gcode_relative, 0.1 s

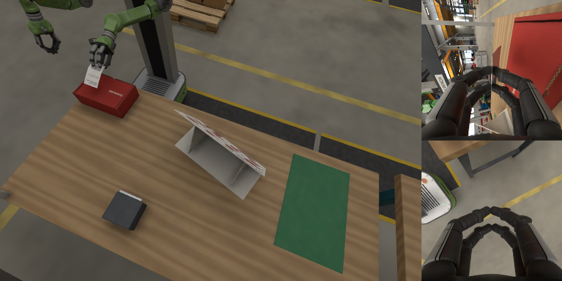R 526 -202 953, 23 0 -97, 89 -41 20, 0, tips 19 -8 145, 18 5 146, -18 6 146, -18 -7 146. L 553 108 984, 96 14 -24, -24 0 -97, 0, tips 18 5 145, 18 -6 146, -18 -6 146, -18 5 146. Base. Camera 1092 861 1716, -44 -12 -89, -35 94 4

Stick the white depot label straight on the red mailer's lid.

T1 G91 G1 X0.6 Y0.8 Z-0.2
T2 G91 G1 X0.6 Y0.8 Z-0.4
M100 (base) 0.4 0.2 0.0
